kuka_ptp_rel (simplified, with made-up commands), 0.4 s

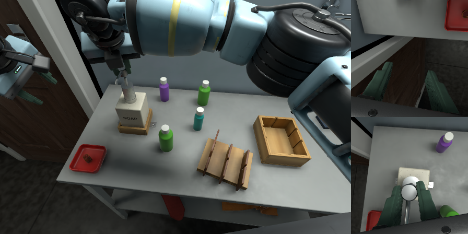R joints 123 -3 -84 68 -110 89 66, 606 77 247, 42 2 -91, 7 -100 1, 23. L joints 117 53 -77 108 -105 89 -65, 564 271 235, 39 2 -92, -81 48 -34, 52. Torso joints 402. Base. Head -8 50. Camera 192 -11 522, 64 -9 -77, -14 -99 0

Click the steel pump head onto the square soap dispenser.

R: PTP_REL {A1 -1.89, A2 -0.21, A3 -1.26, A4 -0.93, A5 -1.29, A6 -1.99, A7 -0.22}
R: GRIP(0.0)
